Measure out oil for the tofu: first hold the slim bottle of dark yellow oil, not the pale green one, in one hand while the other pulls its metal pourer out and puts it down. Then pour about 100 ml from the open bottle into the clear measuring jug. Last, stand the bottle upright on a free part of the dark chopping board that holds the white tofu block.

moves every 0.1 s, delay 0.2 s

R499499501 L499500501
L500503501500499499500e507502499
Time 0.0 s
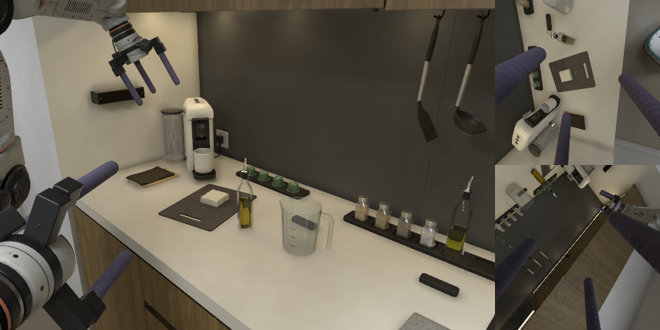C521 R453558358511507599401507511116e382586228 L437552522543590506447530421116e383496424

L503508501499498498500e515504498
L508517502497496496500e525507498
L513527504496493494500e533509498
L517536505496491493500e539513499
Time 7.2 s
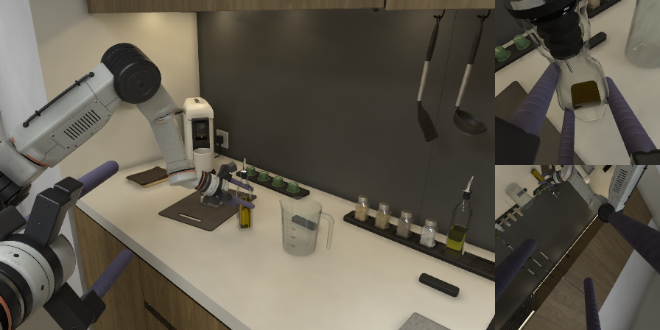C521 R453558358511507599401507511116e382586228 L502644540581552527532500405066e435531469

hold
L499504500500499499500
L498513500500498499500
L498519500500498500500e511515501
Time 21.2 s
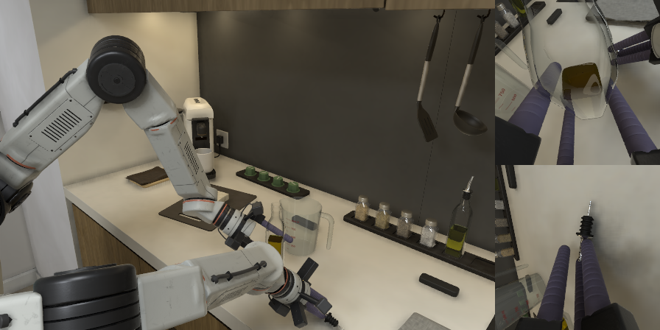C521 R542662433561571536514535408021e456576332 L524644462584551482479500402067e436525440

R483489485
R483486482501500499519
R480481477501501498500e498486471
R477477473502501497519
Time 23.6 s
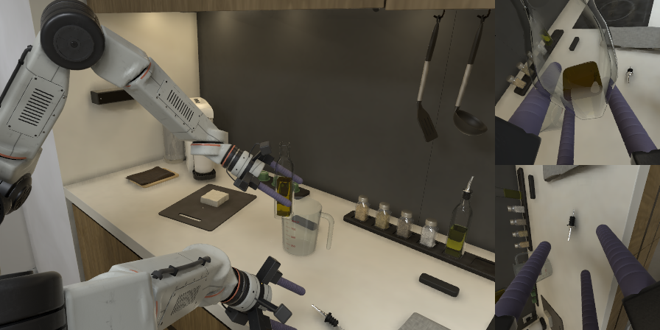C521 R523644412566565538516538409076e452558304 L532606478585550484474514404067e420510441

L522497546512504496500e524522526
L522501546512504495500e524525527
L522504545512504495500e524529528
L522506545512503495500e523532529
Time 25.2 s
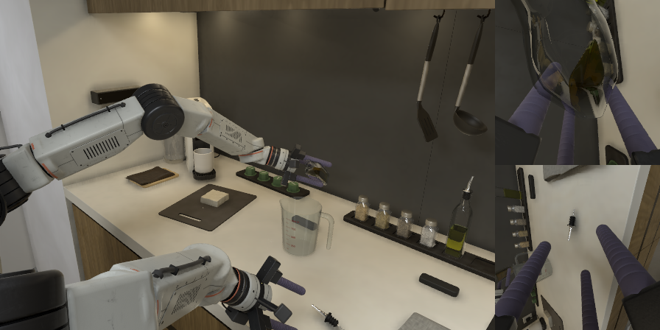C521 R523644412566565538516538409076e452558304 L564621541596527500476587457067e445555476

L497501498503500498500
hold
hold
hold
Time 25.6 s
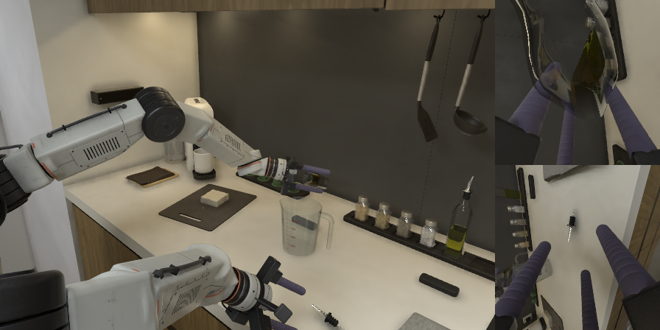C521 R523644412566565538516538409076e452558304 L563624541598522502480591465067e445556478

hold
hold
L498497498
hold
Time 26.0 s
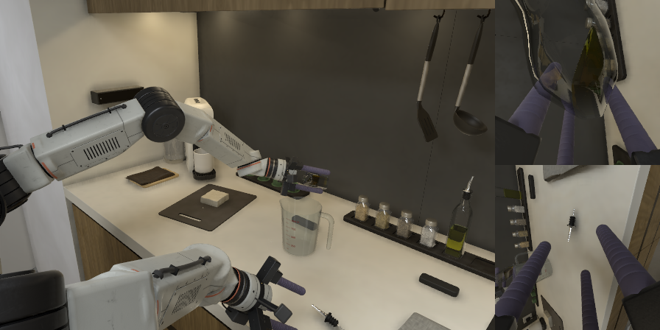C521 R523644412566565538516538409076e452558304 L564624540597522502480591465067e445556478

L499496498
hold
hold
L498495499504500498500e499503504
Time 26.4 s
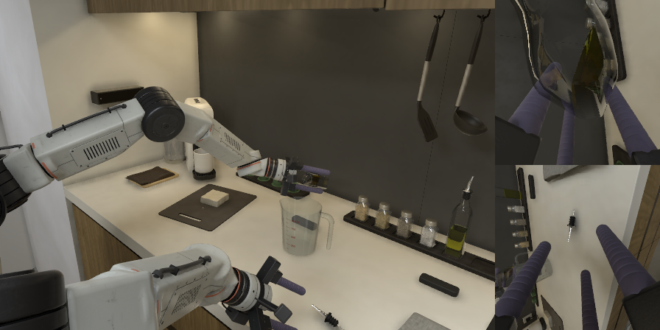C521 R523644412566565538516538409076e452558304 L564624540598522502480591464067e445556478

L497493499508500496500e496501508
L497489499512500494500e496501510
L498486499514500492500e496502509
L499485498515500492500e496503511
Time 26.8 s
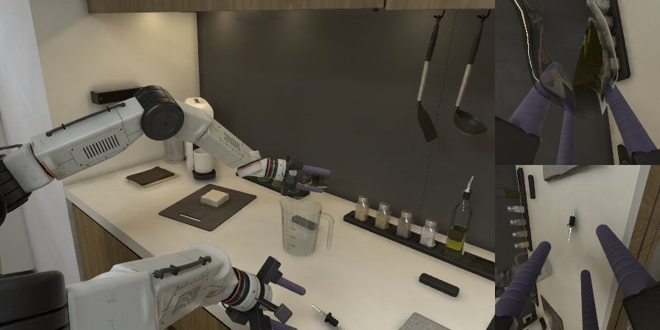C521 R523645412566565538516538409076e452558304 L563623540598518504484595473067e443554480

L498486499515500492500e495505512
L498487498512500494500e497505510
L498490498508500496500e498505508
L498492497504501497500e499506507
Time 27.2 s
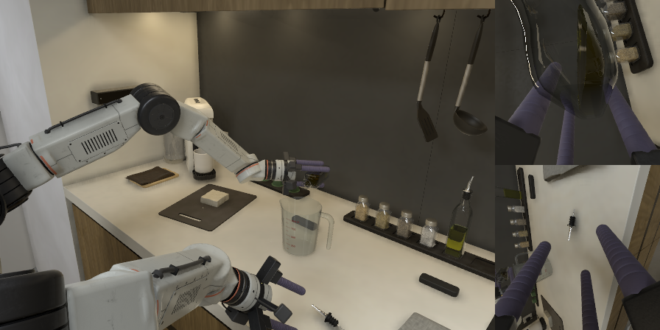C521 R523645412566565538516538409076e452558304 L563618540600505507495600495067e440553485

L498495498502501498500e498506507
L498496498502500499500e498505506
Le498504505
L498497498
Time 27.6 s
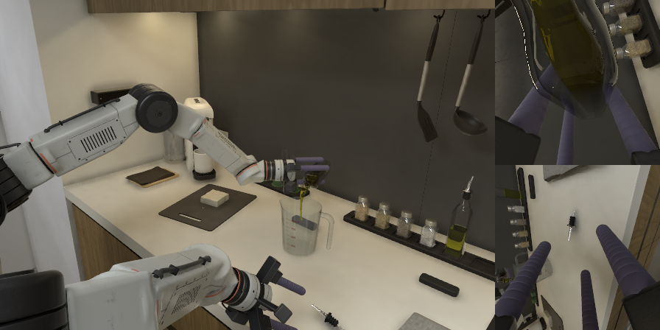C521 R523644412566565538516538409076e452558304 L563616540600501506499600502067e438553488

L498496499501500500500e498504506
L499496498e497505509
L498496498501500499500e499506507
L498496498e500506505
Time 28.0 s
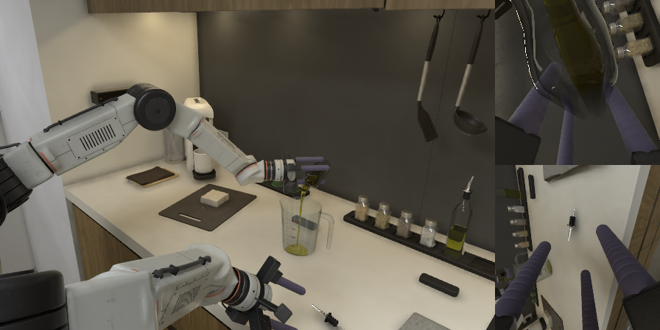C521 R523644412566565538516538409076e452558304 L563615540600500507499600503067e436553491

L498496498e499505505
L498496499501500500500e498505506
L498496498501500499500e499506506
Le499506505
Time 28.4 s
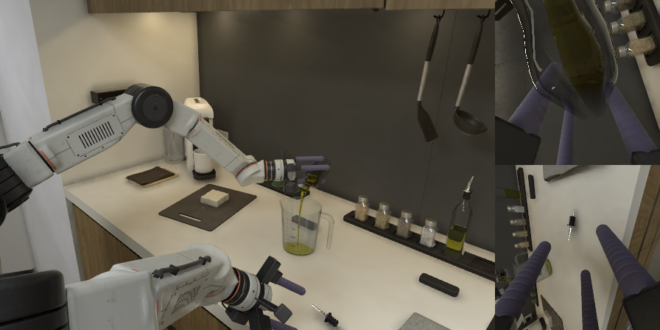C521 R523645412566565538516538409076e452558304 L563615540600499507500600504067e434553493

L498497498501500500500
L498496499e500506505
L499495498501501499500e497507507
Le498507506
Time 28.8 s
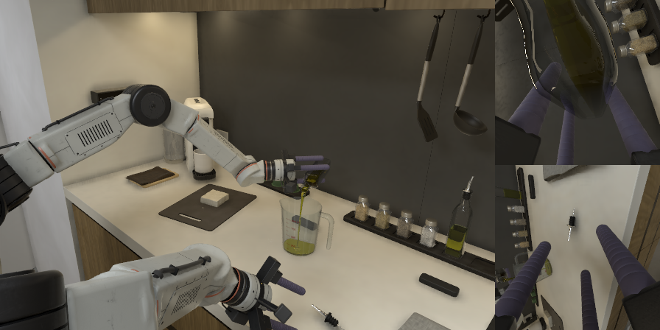C521 R523644412566565538516538409076e452558304 L563615540600499507501600506067e432553495

L498497499501500499500e499507505
L498496498e498506505
L498496498501500500500e498505505
Le498505505
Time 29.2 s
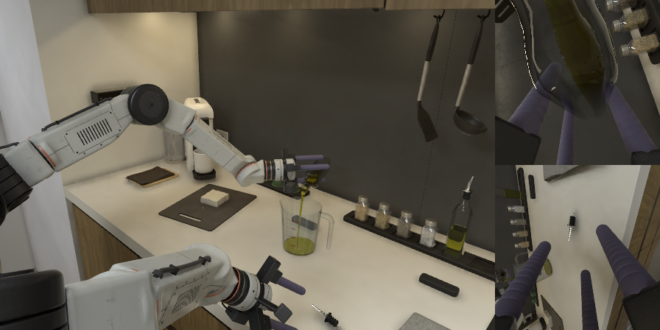C521 R523644412566565538516538409076e452558304 L563614540600497506502600508067e430554498

L498496498501500499500
hold
L498497498
L498496498501500500500
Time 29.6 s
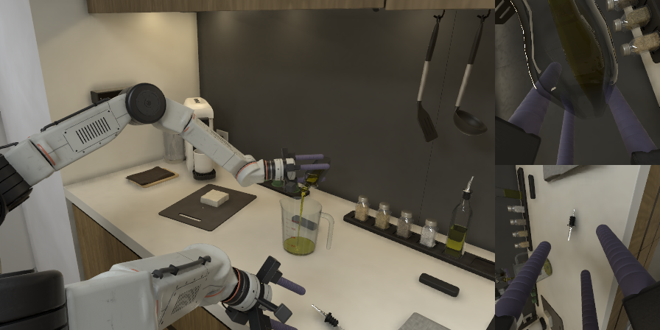C521 R523644412566565538516538409076e452558304 L563613539600496507503600509067e429555500

hold
hold
hold
L499498499
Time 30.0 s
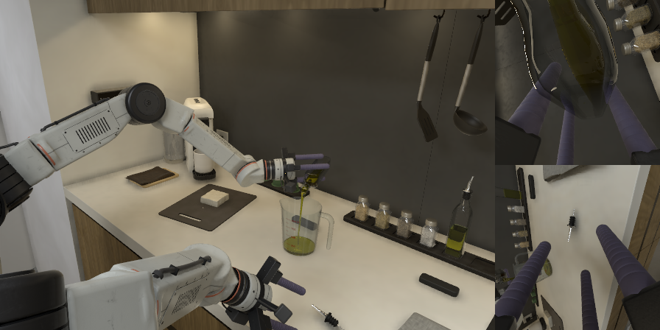C521 R523644412566565538516538409076e452558304 L563613539600496507503599510067e429554500

hold
hold
hold
hold
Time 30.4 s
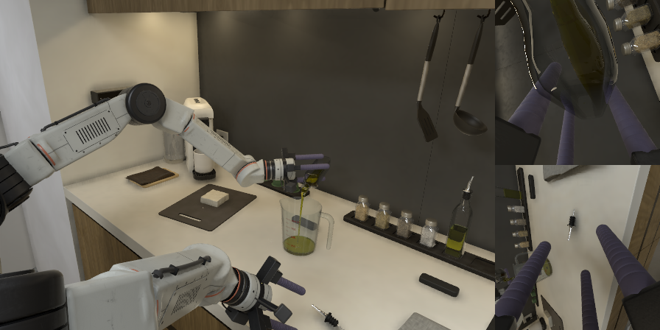C521 R523644412566565538516538409076e452558304 L563613539600496507503599510067e429555500

hold
hold
L498497498
L498496498501500499500
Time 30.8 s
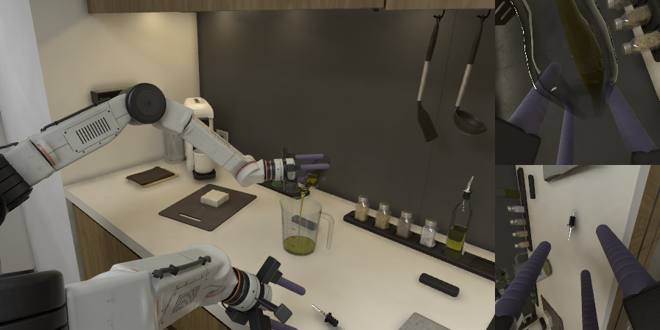C521 R523644412566565538516538409076e452558304 L563613539600496507503599510067e429555500

hold
hold
L498496498501500499500
L498497498500500500500
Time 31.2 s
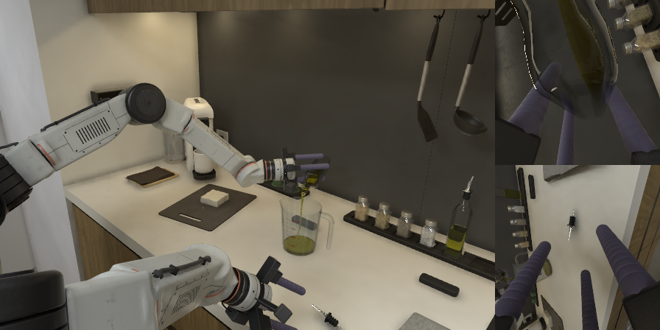C521 R523644412566565538516538409076e452558304 L563613539600496506504599511067e429555500

L499504500494500503500
L500511502488500506500
L500513502485500508500
L499511500484500509500
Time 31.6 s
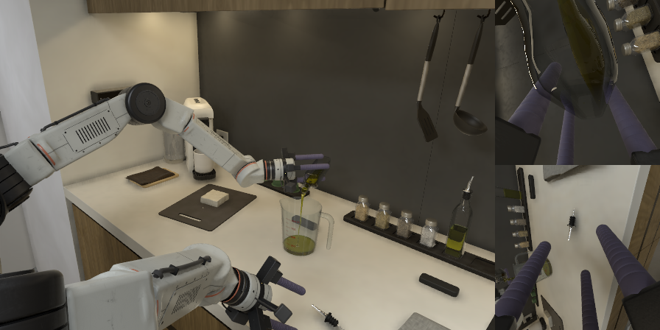C521 R523644412566565538516538409076e452558304 L563615540600499507501600505067e429555500

L498509499484500509500
L498509498484500508500
L498508498485500508500
L498508498486500508500
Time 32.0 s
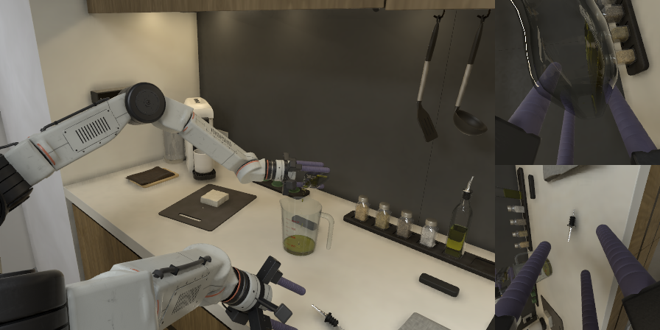C521 R523644412566565538516538409076e452558304 L563621540599513505488597480067e428554501

L498503498491500505500
hold
hold
hold
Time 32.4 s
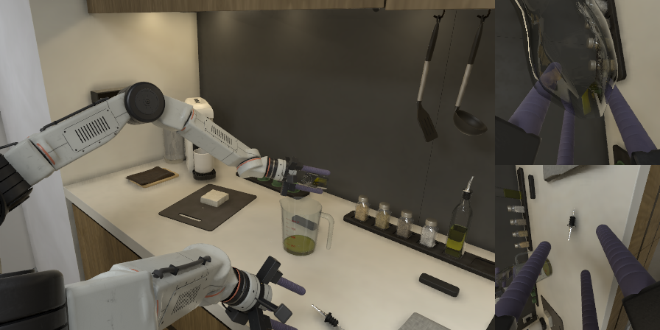C521 R523644412566565538516538409076e452558304 L563624540597523502479591464067e428554501

hold
hold
hold
hold
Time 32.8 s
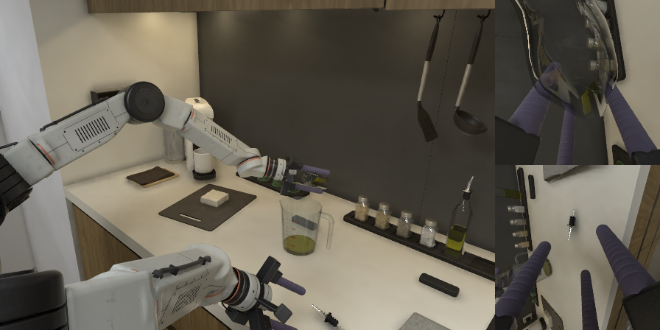C521 R523644412566565538516538409076e452558304 L563624540597523502479591464067e428554501

hold
L498498499
hold
hold
